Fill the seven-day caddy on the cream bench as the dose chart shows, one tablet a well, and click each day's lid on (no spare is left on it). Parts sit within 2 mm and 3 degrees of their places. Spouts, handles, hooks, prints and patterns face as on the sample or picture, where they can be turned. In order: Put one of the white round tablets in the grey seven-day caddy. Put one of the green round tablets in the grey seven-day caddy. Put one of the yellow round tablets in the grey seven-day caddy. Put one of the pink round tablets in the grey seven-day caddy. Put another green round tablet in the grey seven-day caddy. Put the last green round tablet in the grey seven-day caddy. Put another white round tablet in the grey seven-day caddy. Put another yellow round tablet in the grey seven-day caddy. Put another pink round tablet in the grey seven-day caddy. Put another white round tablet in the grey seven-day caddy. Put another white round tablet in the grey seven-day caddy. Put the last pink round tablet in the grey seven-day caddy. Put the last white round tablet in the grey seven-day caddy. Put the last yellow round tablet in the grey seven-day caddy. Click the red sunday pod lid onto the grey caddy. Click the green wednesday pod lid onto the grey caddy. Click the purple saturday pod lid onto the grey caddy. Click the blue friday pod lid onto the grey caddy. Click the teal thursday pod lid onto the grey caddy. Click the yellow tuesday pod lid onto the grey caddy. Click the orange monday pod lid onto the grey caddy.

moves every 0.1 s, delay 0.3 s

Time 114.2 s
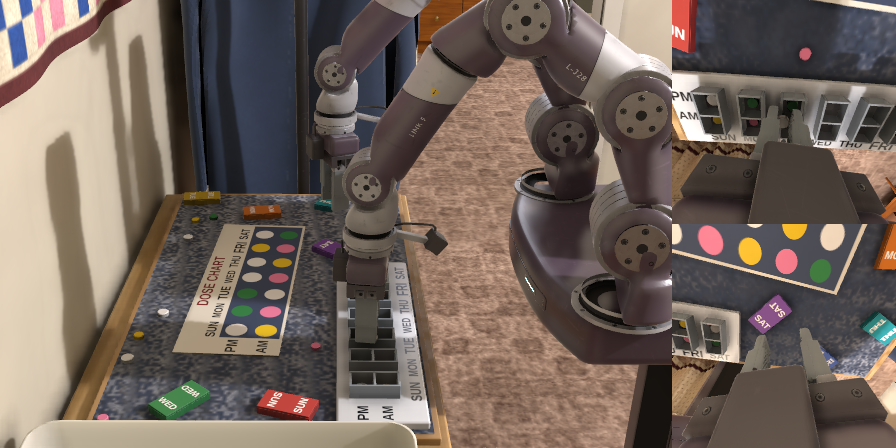C525 R501644583500600500464500593041e552541580 L511656499500600500512500599017e554544490

L506502504
L503502501
hold
hold
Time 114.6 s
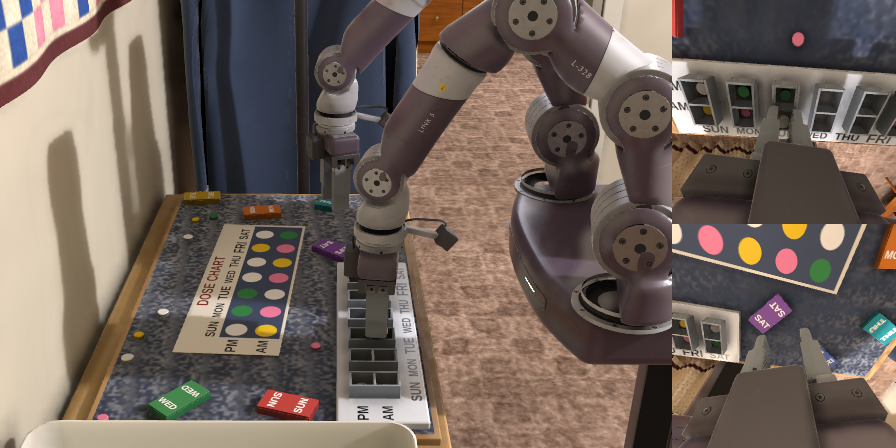C525 R501644583500600500464500593041e553540580 L515656502500600500512501599017e556543492

hold
L500499500
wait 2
L501500500500500500510
L501500500500500500505
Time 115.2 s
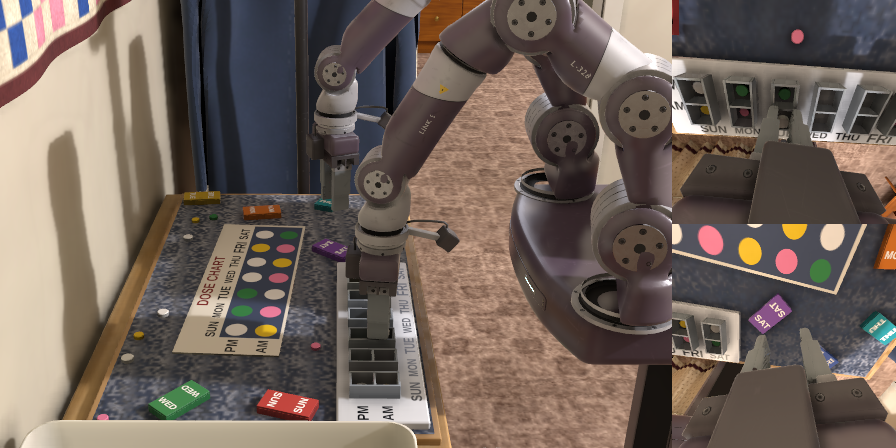C525 R501644583500600500464500593041e553540580 L515657502500600500512500599017e556543492

hold
hold
L499498500
L489495499500500502500
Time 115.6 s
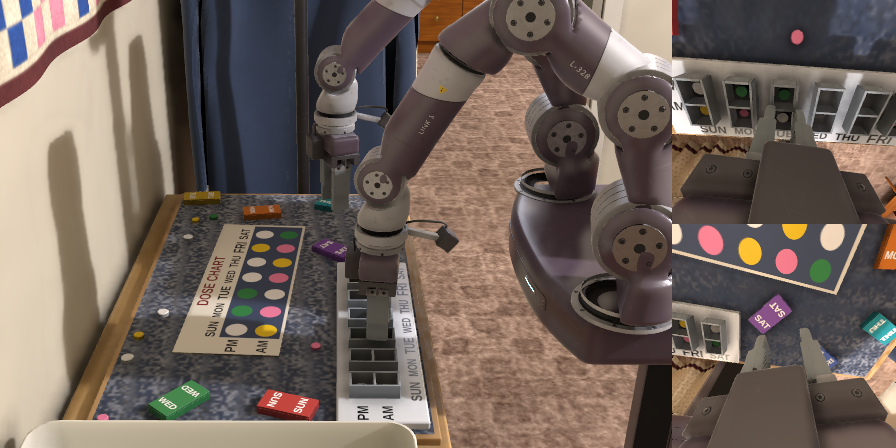C525 R501644583500600500464500593041e553540580 L515657502500600500512500599022e556543492

L477493498500500503500
L464492497501501504500
L455493497501501506510
L449494497501500507500
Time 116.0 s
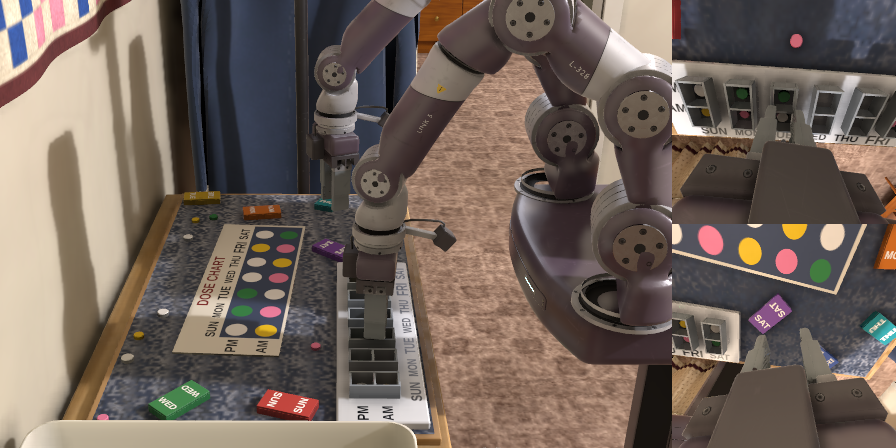C525 R501644583500600500464500593041e553540580 L513656502499600500512500599022e555543492

L446494497501500507500
L444495496501500508500
L444496496500500508500
L444497496500500508500
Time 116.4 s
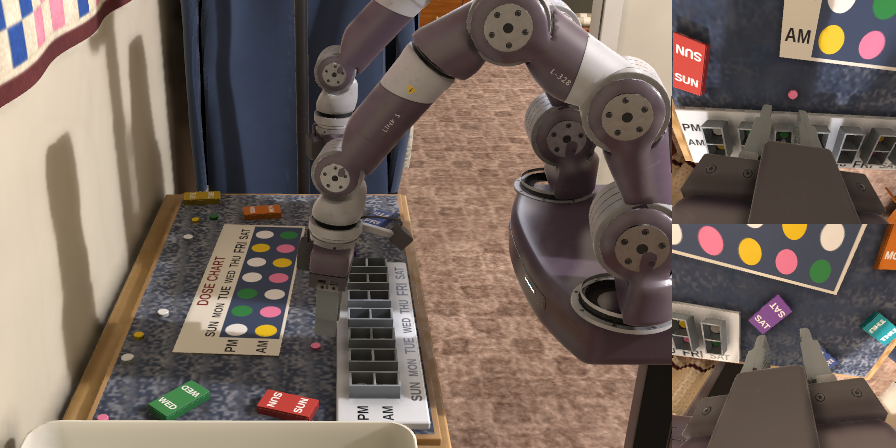C525 R500644583500600500464500593041e553540580 L498654501493600501513500599032e548547491

L444498497501500508500
L443499497501500508500
L444500496501500508500
L444502497501500508500
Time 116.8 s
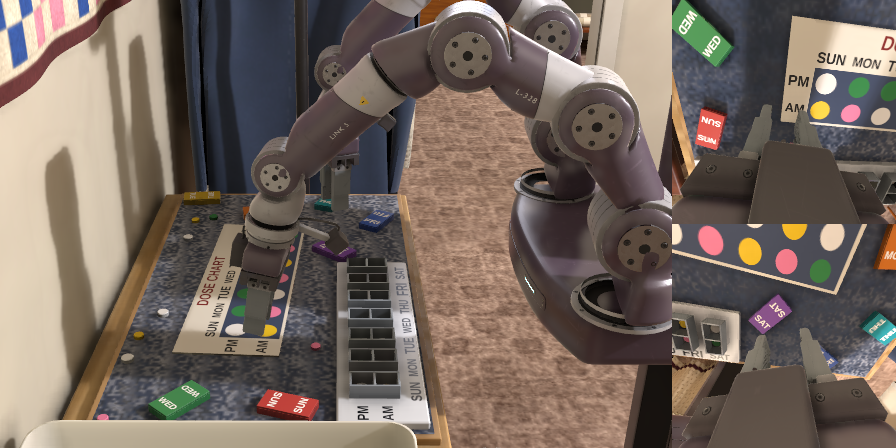C525 R500644583500600500464500593041e553540580 L471652499482598502513500599032e537555490

L445504497501500508500
L451507497501500508500
L458509498501500507500
L471511499501500506500
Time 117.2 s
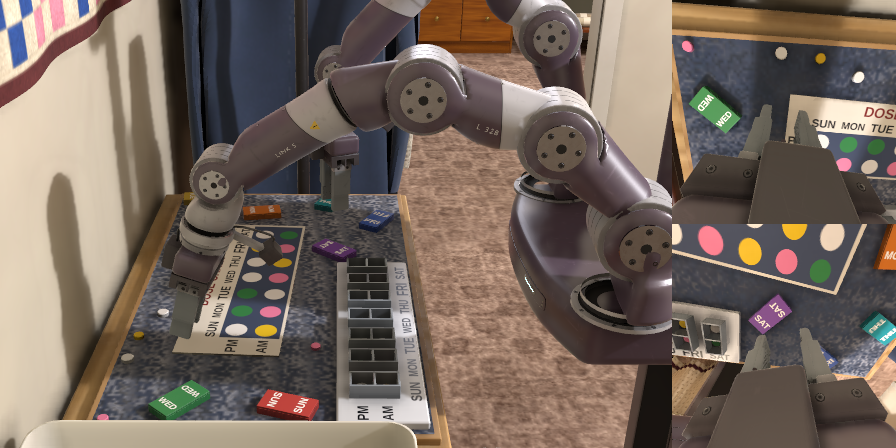C525 R500644583500600500464500593041e553540580 L449653498474597503513500599032e525568489

L483512499
L493507500500500503500
hold
L501499500
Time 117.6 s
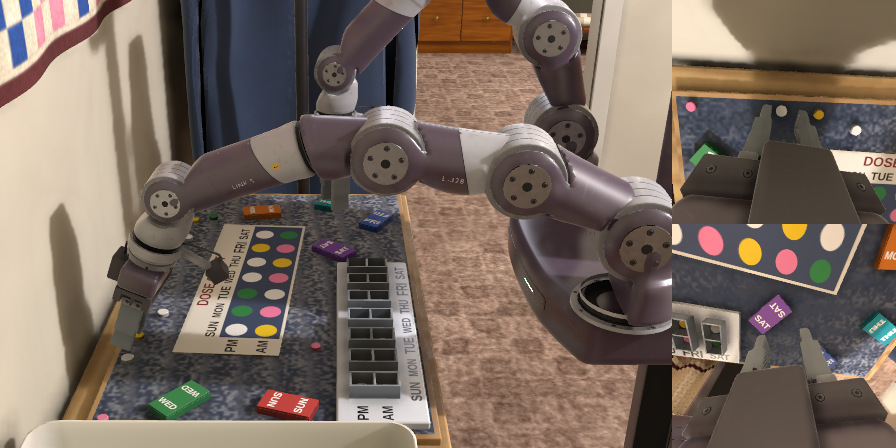C525 R500644583500600500464500593041e553540580 L429656497466594505513500599032e516585489

hold
L501501500
L501506500
L501511500
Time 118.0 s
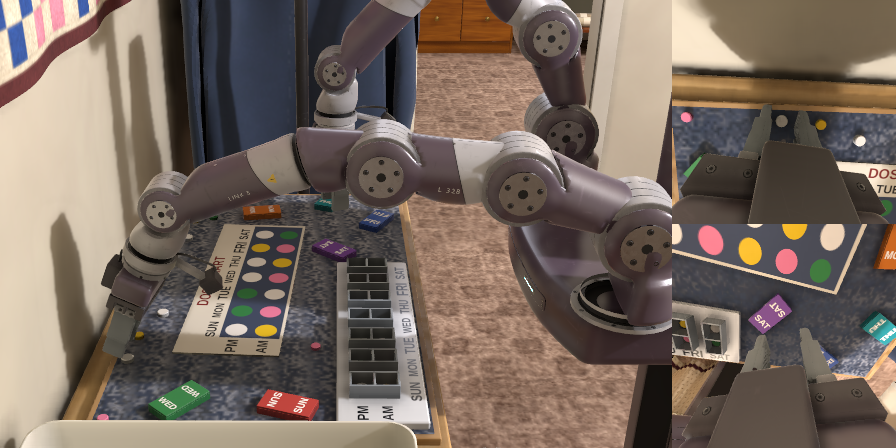C525 R501644583500600500464500593041e553540580 L426659497463593505513500599032e515588489

L502510500
L502505500
hold
L501499500
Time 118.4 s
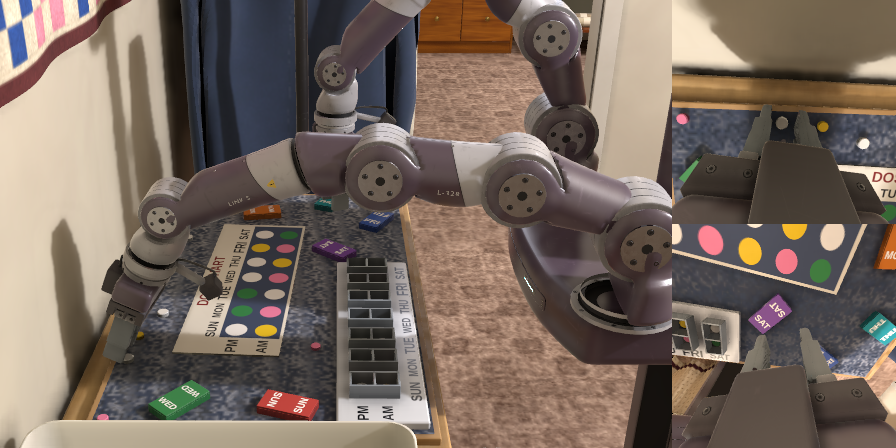C525 R501644583500600500464500593041e553540580 L426661497463593505513500599032e514590489

L501499500501500500484
hold
hold
L501499500500500501497
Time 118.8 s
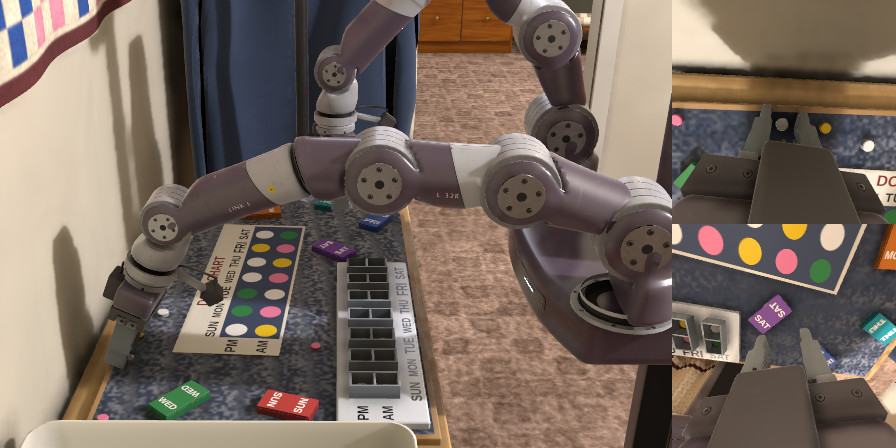C525 R501644583500600500464500593041e553540580 L426664497463593505513500599032e514591489

hold
L502499500500500500496
L503498500500499500508
L508492501500497500500
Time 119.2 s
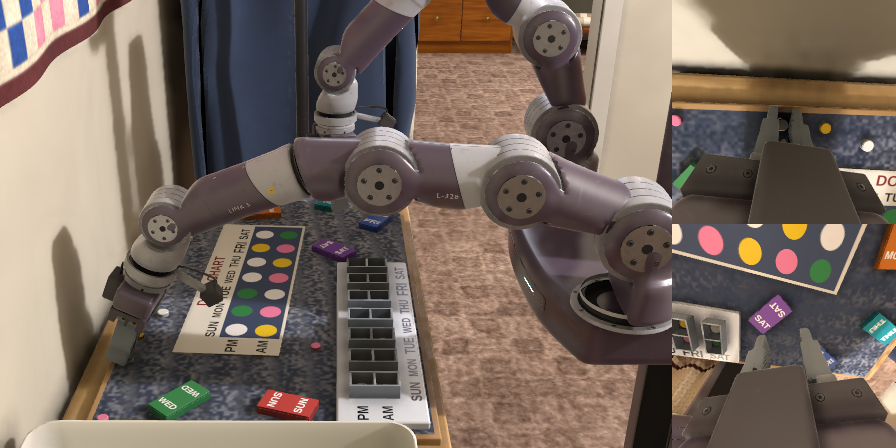C525 R500644583500600500464500593041e553540580 L426664497462593505513500599017e514590489

L517485502500495500500
L530482504500492500500
L542484506500489499500
L550486508500487499500
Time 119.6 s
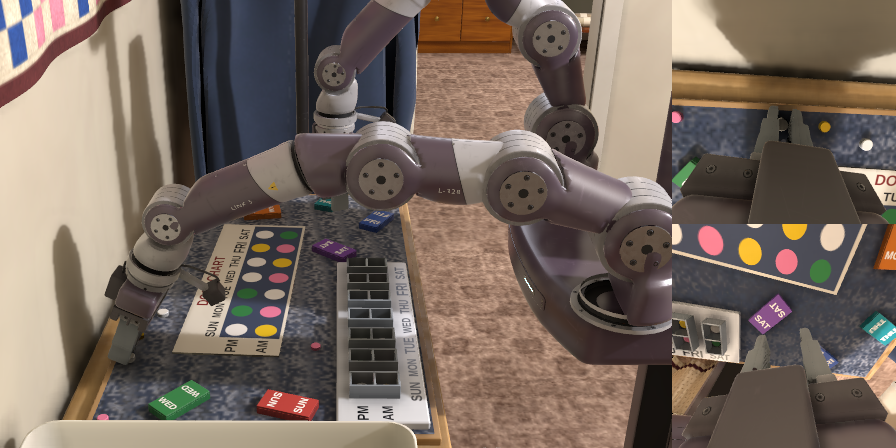C525 R500644583500600500464500593041e553540580 L427663497462592505511500599017e515588489

L553489509500486499500
L555491508500485499500
L555493508500485498500
L556495509500485498500
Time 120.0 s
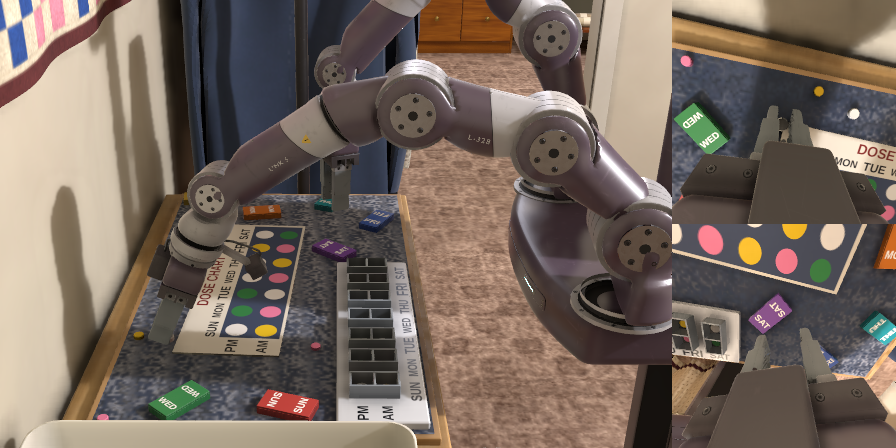C525 R501644583500600500464500593041e553540580 L443656500461592499496499600017e526568492

L556496509500485499500
L555496508500485499500e531481508
L555497508500485499500e530484507
L556499509500486499500e530487506
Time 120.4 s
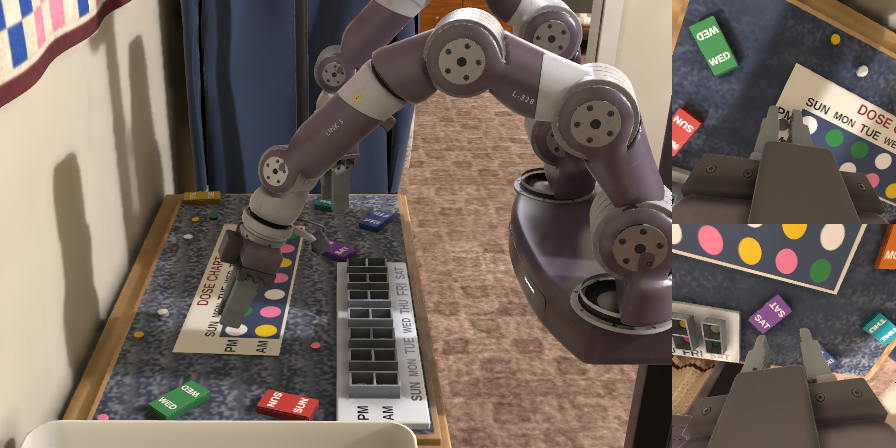C525 R501644583500600500464500593041e553540580 L466653504463592491475499597017e540555496

L555501509500486499500
L551502507500486499500
L544504506500488499500
L533506505500491499500
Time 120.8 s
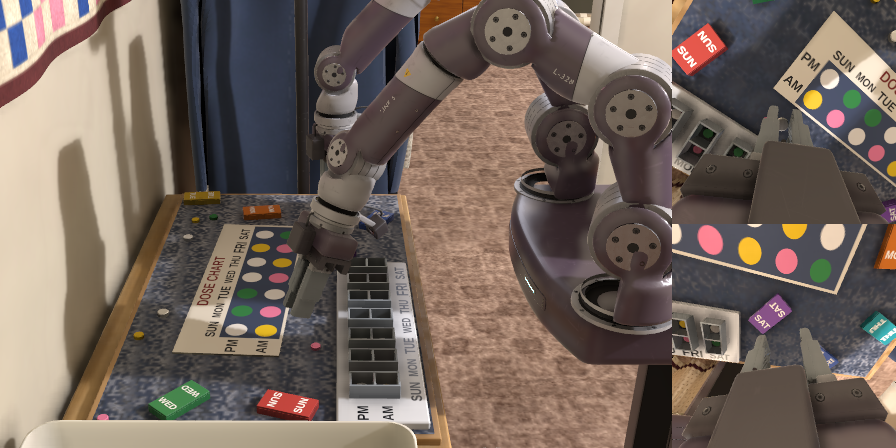C525 R501644583500600500464500593041e553541580 L490652507465592483455499589017e554548498

L523508503500493499500
L512508501
L504506500
L501503500
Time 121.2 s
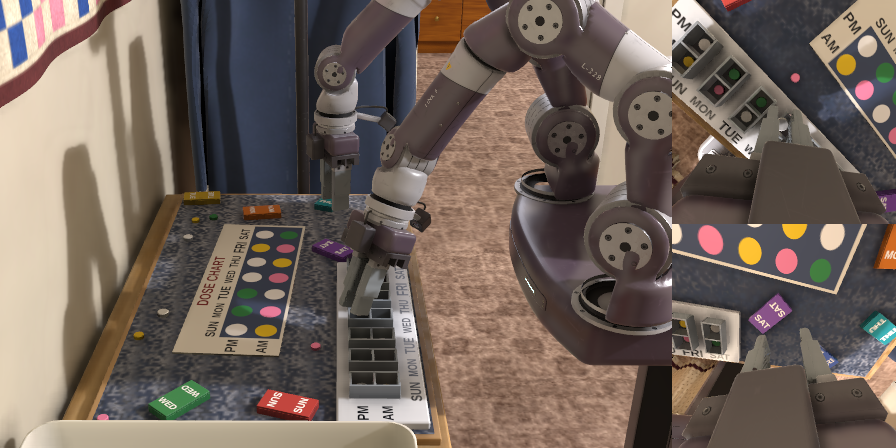C525 R501644583500600500464500593041e553541580 L508653510469592477440500580017e564546500

L501502500
L501499500
L500498501
L494497505
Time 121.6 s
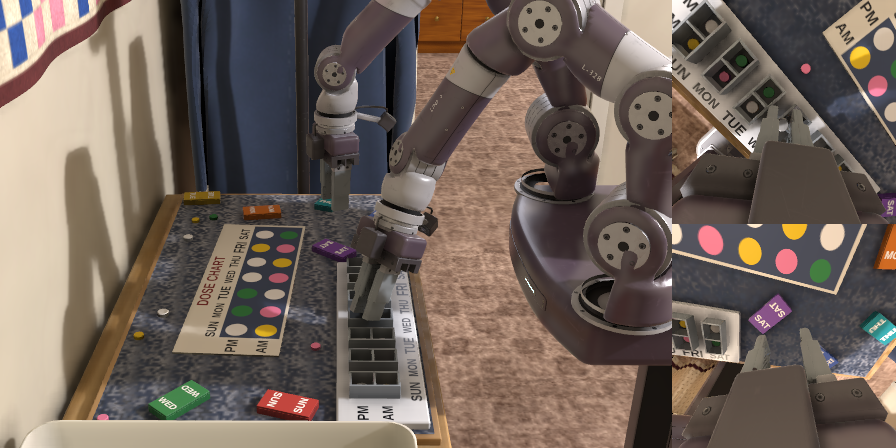C525 R501644583500600500464500593041e553541580 L511656511470592476438500578017e564547501

L489498509
L491500507
L496501504
L499500501
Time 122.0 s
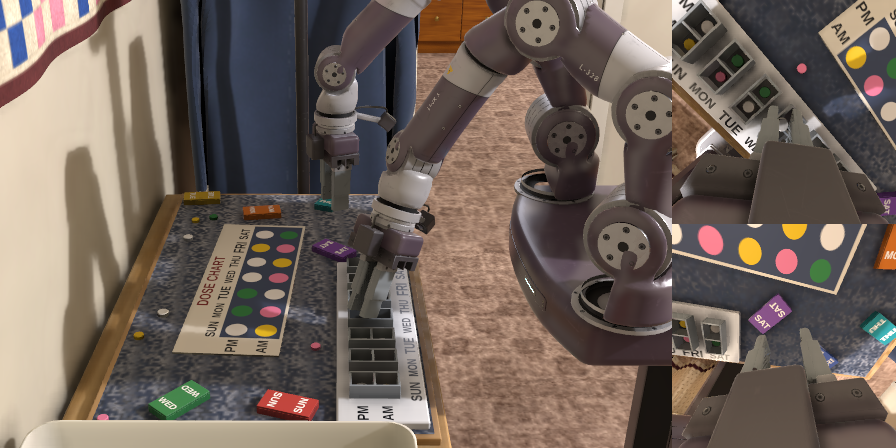C525 R501644583500600500464500593041e553541580 L509655512470593476438500578017e563547501

hold
hold
hold
L501499499
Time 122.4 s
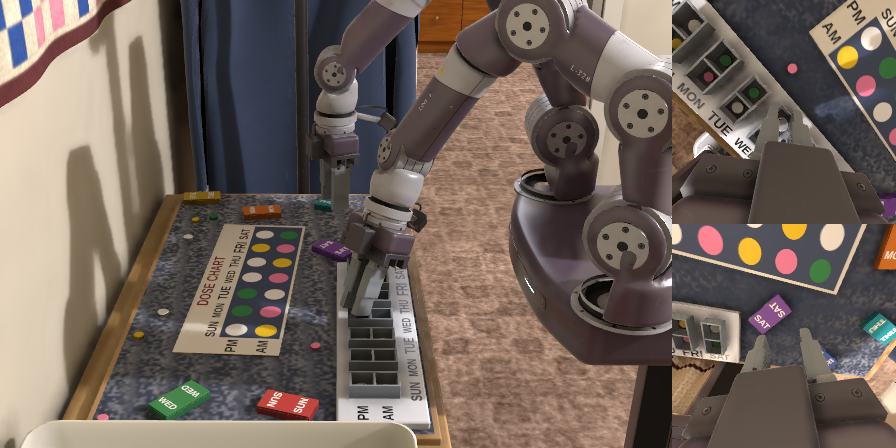C525 R501644583500600500464500593041e553541580 L507656514470593476438500578017e561549503

L501499498
hold
L501499499500500500510
L501499500500499500505
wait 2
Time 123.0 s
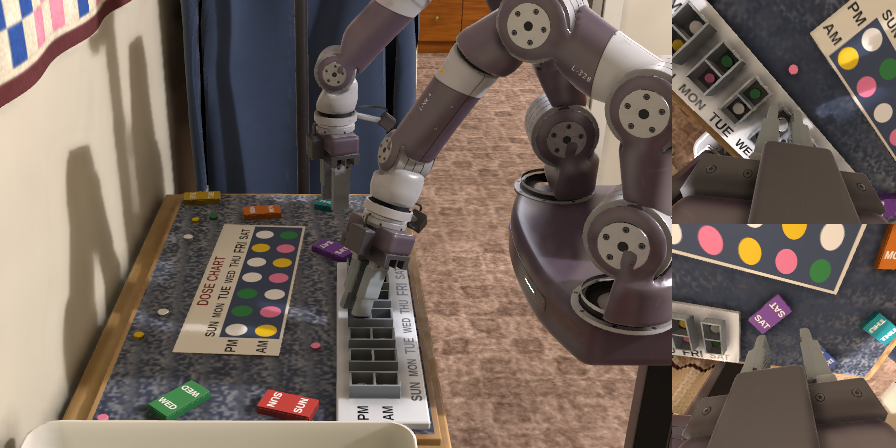C525 R501644583500600500464500593041e553541580 L507656513470593476438500578017e561548503

L500499499501501499500
L494496495503502496500
L487493490506503492500
L479495486508505489500
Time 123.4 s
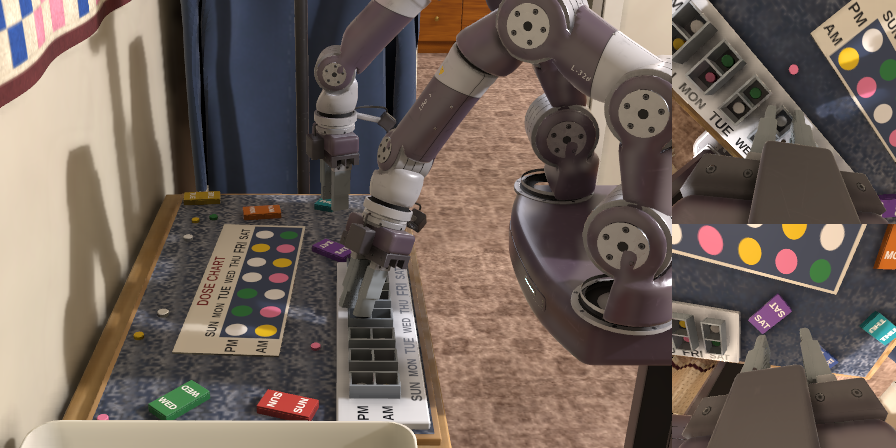C525 R501644583500600500464500593041e553541580 L507655513471593476437500578022e561548503

L475500483509506488507
L475506483509507488500
L478511485508507488500
L486514491506505490500
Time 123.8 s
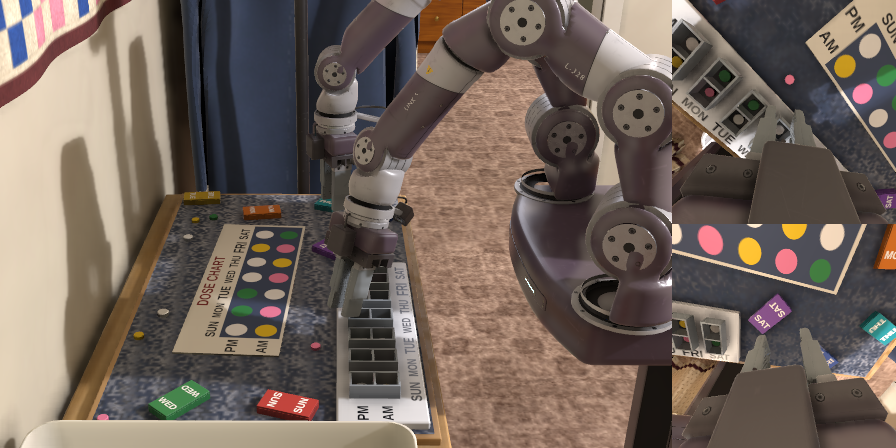C525 R501644583500600500464500593041e553541580 L503654511478596483440501580022e556547499

L494514495505504493500
L499508498
hold
L501499500500500500500
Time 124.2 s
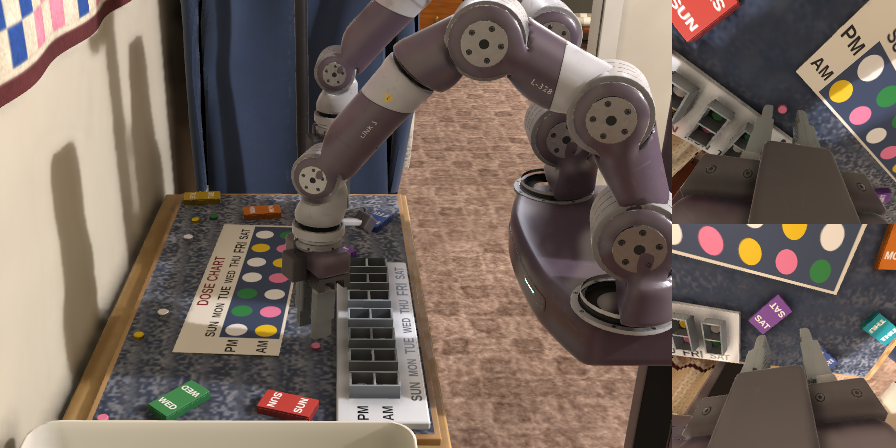C525 R500644583500600500464500593041e553541580 L493657504495600497447500585029e543552494

hold
hold
L501506500
L502511500
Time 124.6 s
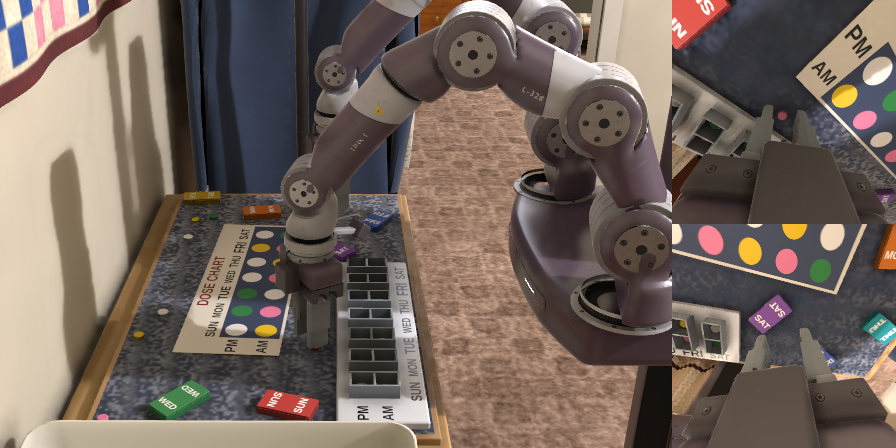C525 R501644583500600500464500593041e553541580 L492661504500600500450500586029e541554493

L502509500
L501504500
L501501500
hold
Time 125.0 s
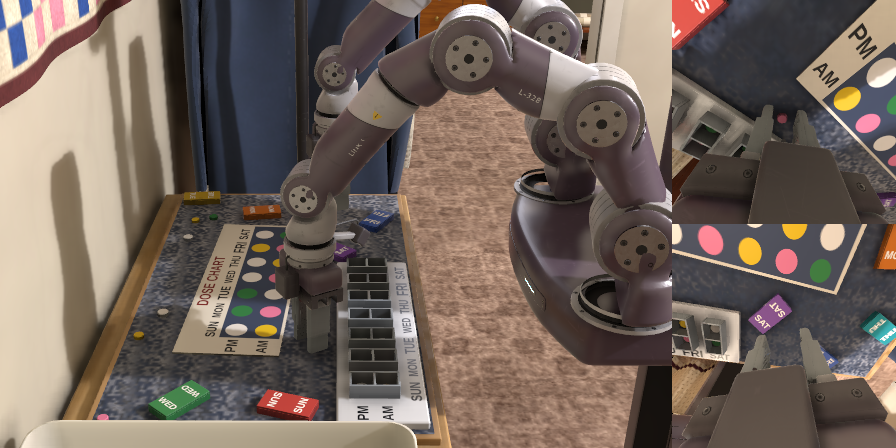C525 R501644583500600500464500593041e553541580 L492663504500600500450500586029e539555494

L501499500500500500484
hold
hold
L501499499500500501497
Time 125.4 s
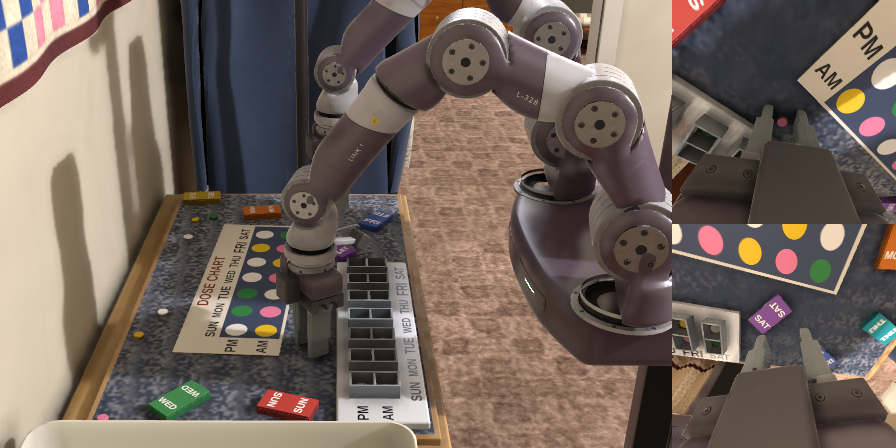C525 R501644583500600500464500593041e553541580 L492665504500600500450500586029e539556494

hold
hold
L501498500500500500496
L502491501500503500508
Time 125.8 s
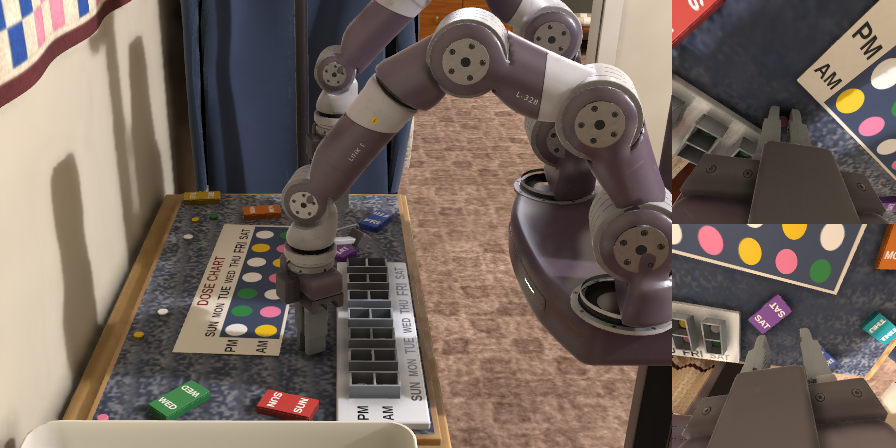C525 R500644583500600500464500593041e553541580 L492664504500600500450500586014e539556494

L505483502500507500500
L512478504500511500500
L519477507500514499500
L525481509500516499500
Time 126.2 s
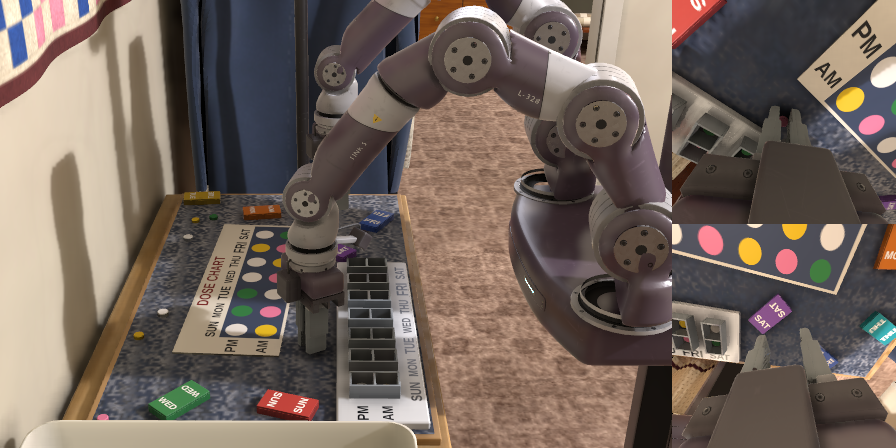C525 R500644583500600500464500593041e553541580 L492663504500600500451500587013e540555494

L528487511500516500500
L529495511500515500500
L528500511500515499500
L521505508500512499500
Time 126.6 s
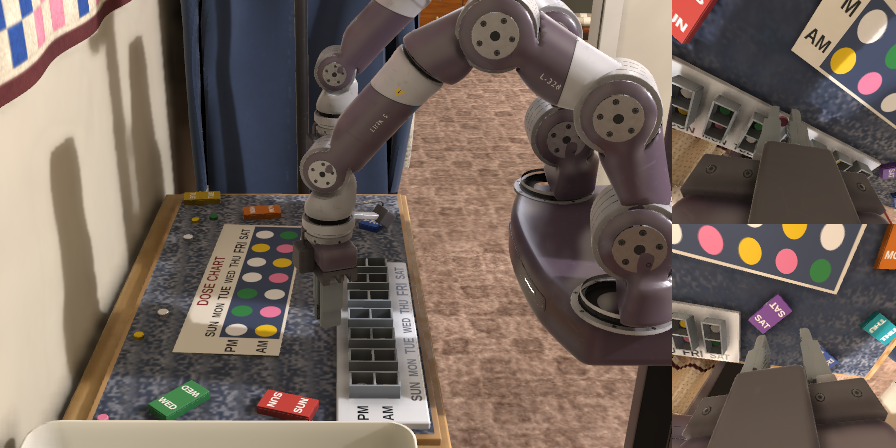C525 R501644583500600500464500593041e553541580 L499654507499600500469500595014e548548494

L513509505500508499500
L506509502500505500500
L503507501
hold
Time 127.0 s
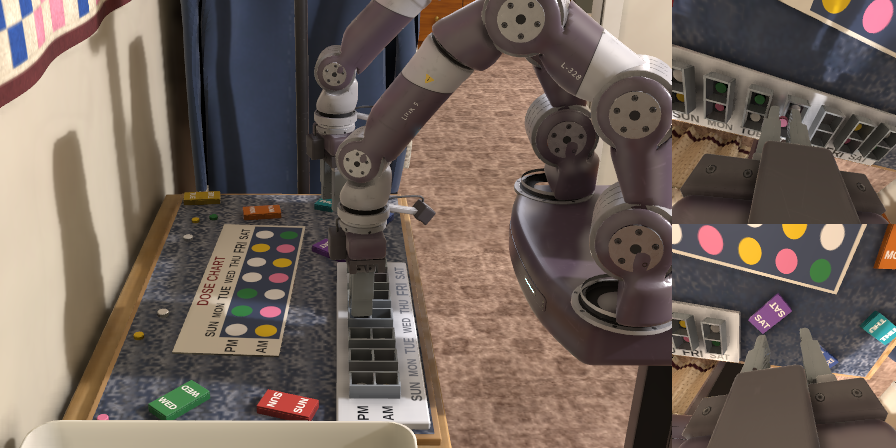C525 R501644583500600500464500593041e553541580 L510653511499600500488500599014e555545495

hold
L501498499
L501496500
L507497504
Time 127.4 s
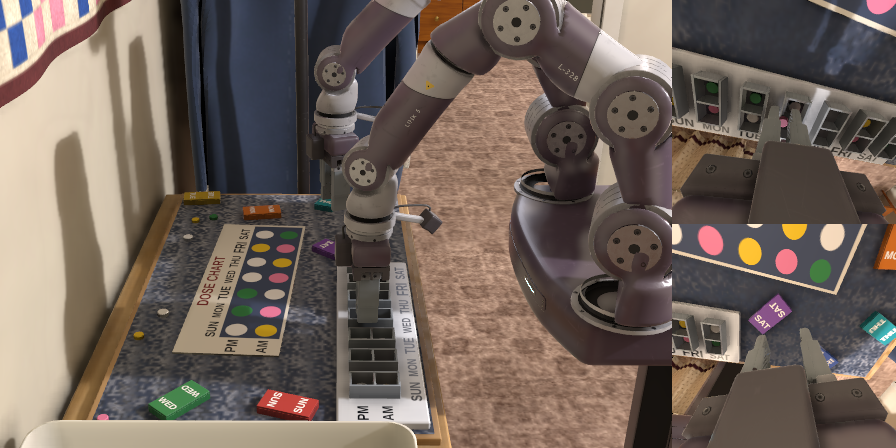C525 R500644583500600500464500593041e553541580 L512657512500600500494500600014e554546496

L513499508
L511501507
L506501504
L502501502
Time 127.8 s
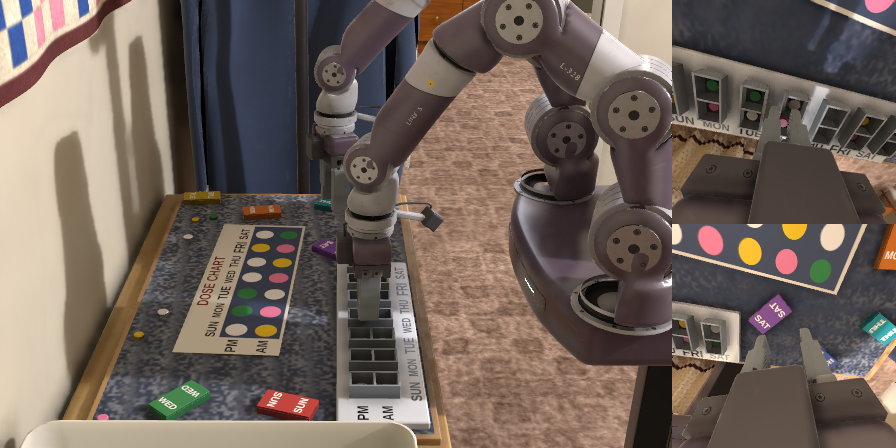C525 R500644583500600500464500593041e553541580 L513656512500600500494500600013e555545496

hold
hold
hold
L501500499
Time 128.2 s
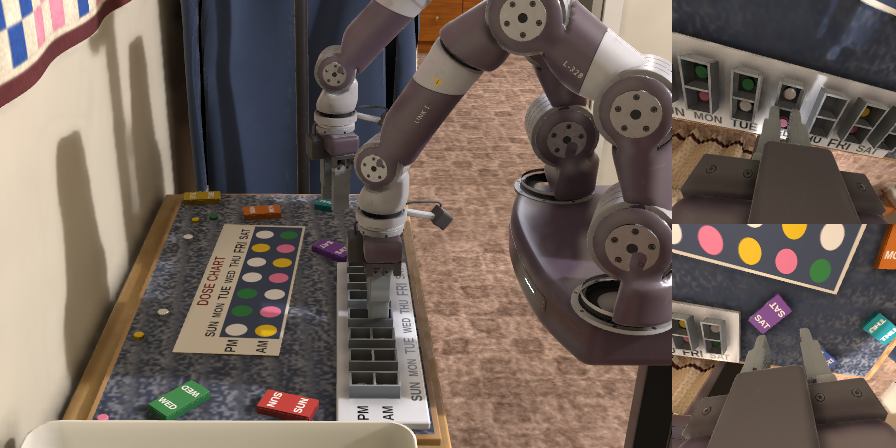C525 R501644583500600500464500593041e553541580 L516657515500600500494500600013e556545498

hold
L500500500
L500499500500500500510
L501499500500500500505
L499499500
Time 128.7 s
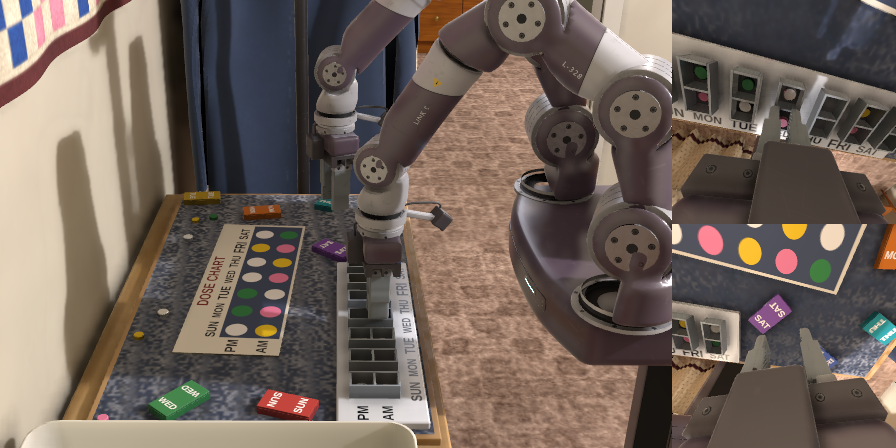C525 R501644583500600500464500593041e553541580 L516657515500600500494500600013e556545498

L491496501500501501500
L479492503500502503500
L467492505500503504500
L458493506500503505513
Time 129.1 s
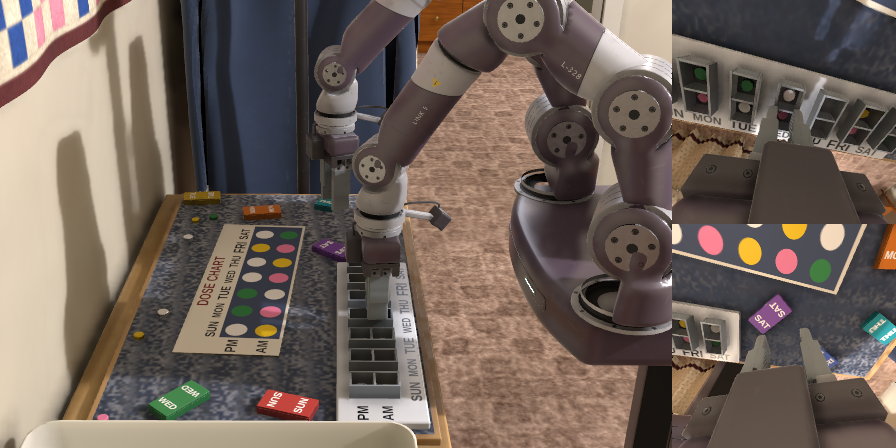C525 R501644583500600500464500593041e553541580 L515657515500600500494500600018e556545498

L453494506500504506500
L450494506500504507500
L449496507500504507500
L448496508500504507500
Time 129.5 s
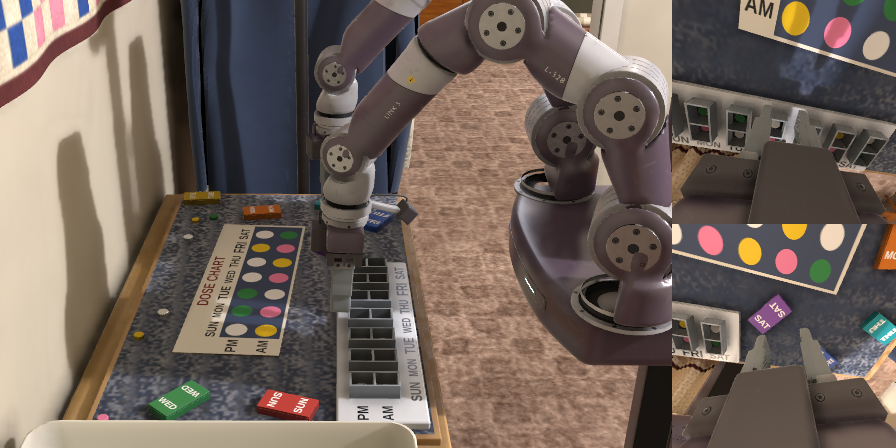C525 R500644583500600500464500593041e553541580 L499654517494600500498500600031e551547499

L447497507501505508500
L447498507501505508500
L448499507501504508500
L448500507501504507500
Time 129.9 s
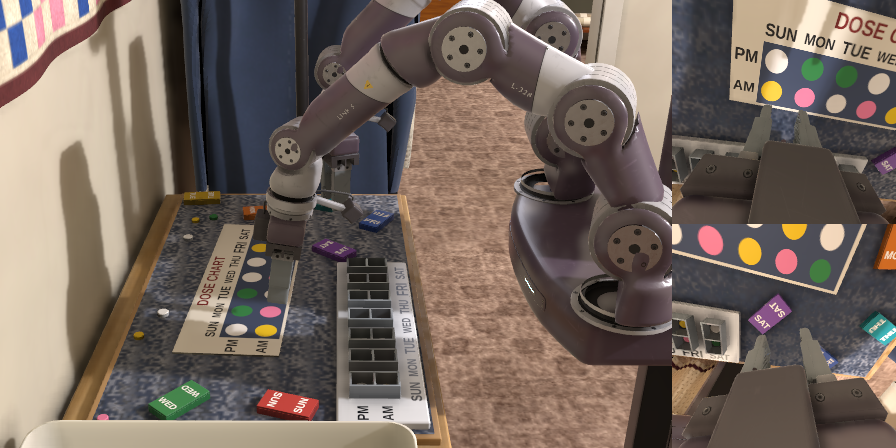C525 R500644583500600500464500593041e553541580 L477652520485599500505500600031e541554501

L447502508501505507500
L449505508501505507500
L455508507501504507500
L463509505501503507500
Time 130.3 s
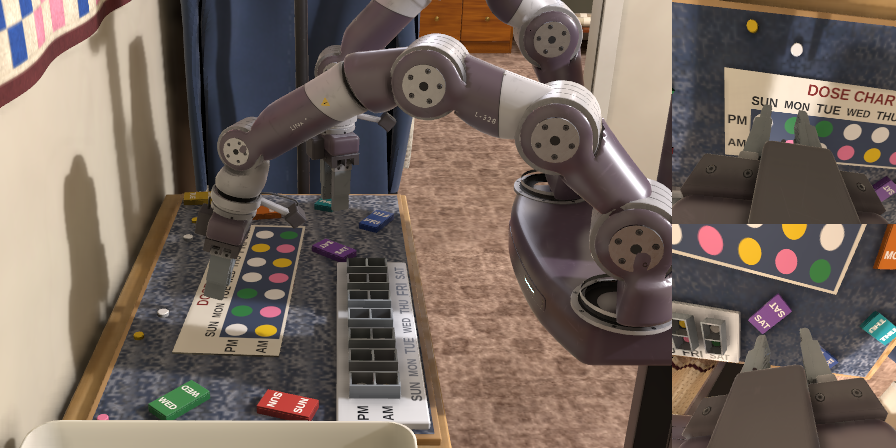C525 R501644583500600500464500593041e553541580 L457652523477597503511500599031e530566502

L475511503501502505500
L485512502501502504500
L494508501
L499502500
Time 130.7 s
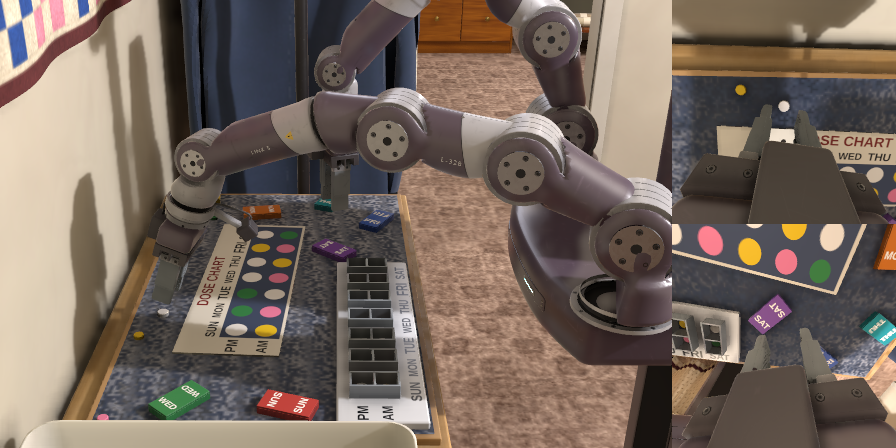C525 R500644583500600500464500593041e553541580 L436656526469595506517500599031e520583504

hold
hold
L500506500
L500512500
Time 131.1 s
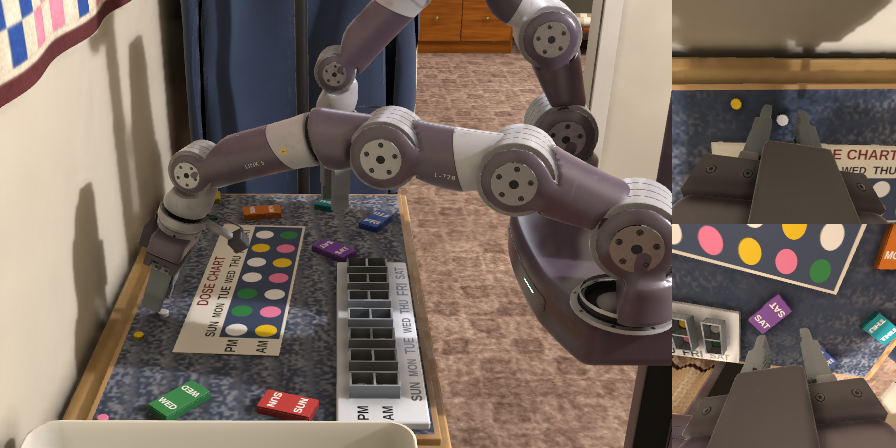C525 R501644583500600500464500593041e553541580 L434659527467594507519500598031e518589504

L500511500
L501504500
L501500500
hold
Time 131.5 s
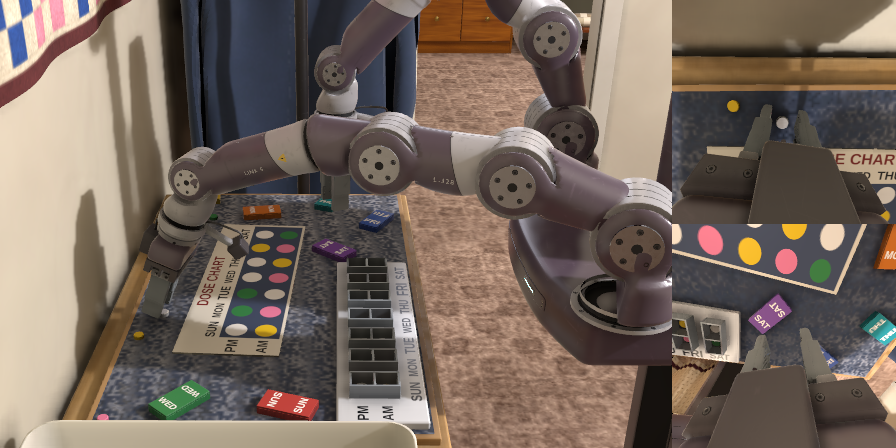C525 R500644583500600500464500593041e553541580 L433663527467594507519500598031e517591504

hold
L501500499500500501484
hold
L502499499500500500500
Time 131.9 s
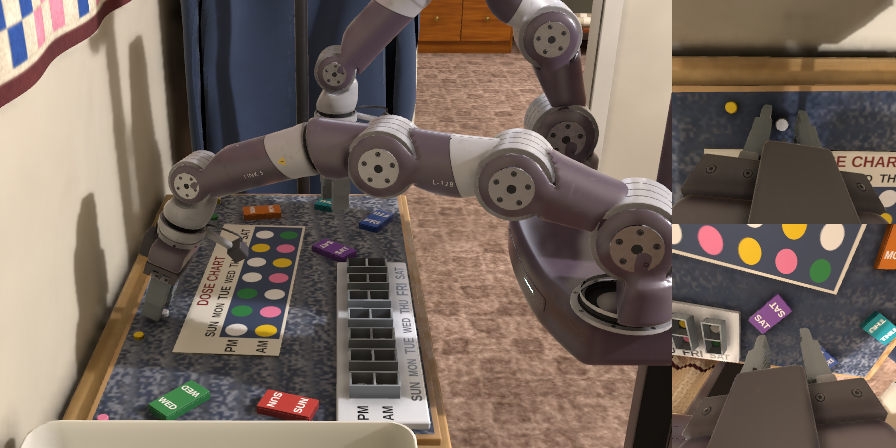C525 R501644583500600500464500593041e553541580 L433663527467594507519500598031e517592504

hold
L502497500
L507491500500499500500
L515485499500497500500
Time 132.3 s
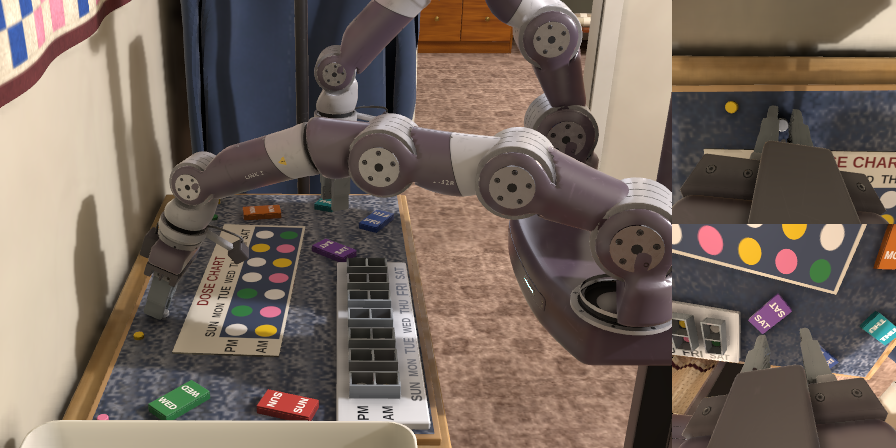C525 R501644583500600500464500593041e553541580 L433664527466594507519500598017e517592504

L526483498500496500500
L537484498500495500500
L546487498500494500500
L550489499500493499500
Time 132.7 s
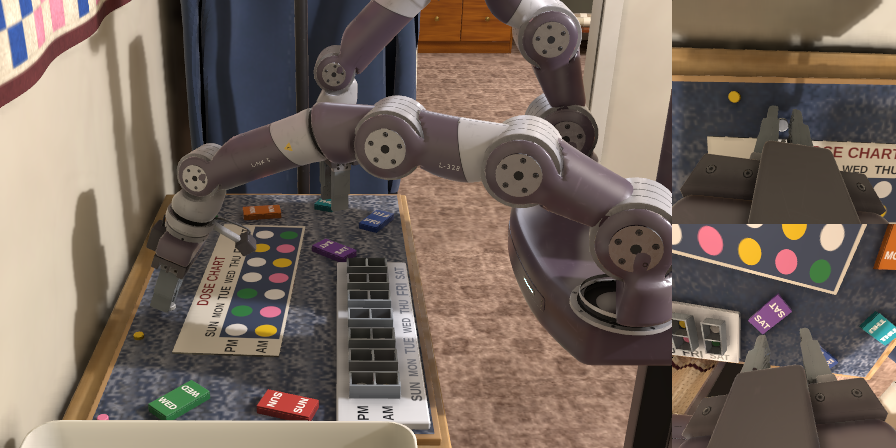C525 R500644583500600500464500593041e553541580 L437660527466594506516500599017e519586504

L551491498500493499500
L552493498500493499500
L552494498500493499500
L552495498500493499500
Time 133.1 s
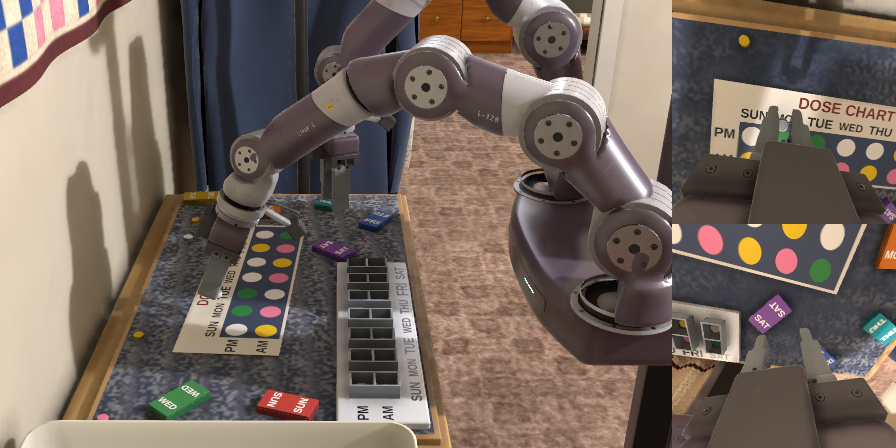C525 R501644583500600500464500593041e553541580 L453655527465594503508500600017e531566504

L552497498500493499500
L552498498499493499500
L552499498499493499500
L551500498500493499500
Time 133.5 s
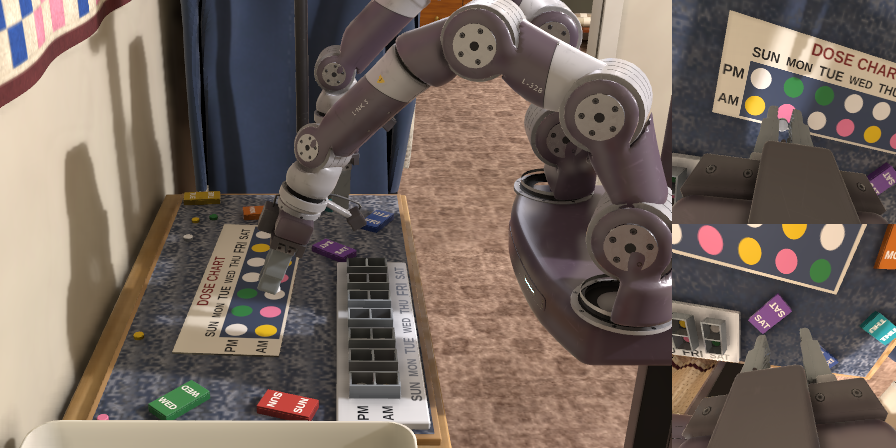C525 R501644583500600500464500593041e553541580 L478652526464593499497499600017e545554504

L546502498500493499500
L540504499500494499500
L530506499500496499500
L519507499500497499500
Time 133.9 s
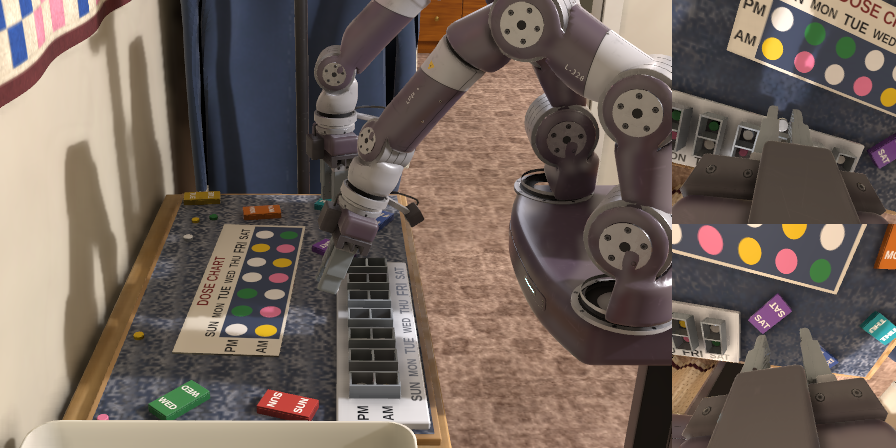C525 R501644583500600500464500593041e553541580 L499652525465593495486500599017e559548502

L510507500
L504506500
L501504500
L501501500
